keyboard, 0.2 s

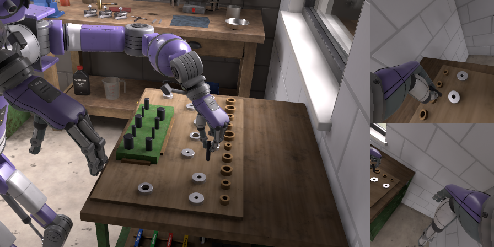R -177 365 498, 0 100 0, 97 0 -22, 96, tips 15 -12 123, 21 106 124, 4 106 125, -13 107 122. L 91 572 839, 1 100 0, -76 1 66, 0, tips 15 -35 124, 16 -56 125, 6 -44 63, -10 -42 56. Base. Camera 690, 2 51 86, 100 -4 0

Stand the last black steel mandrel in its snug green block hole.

L> a18 r6 w45 e2 x1
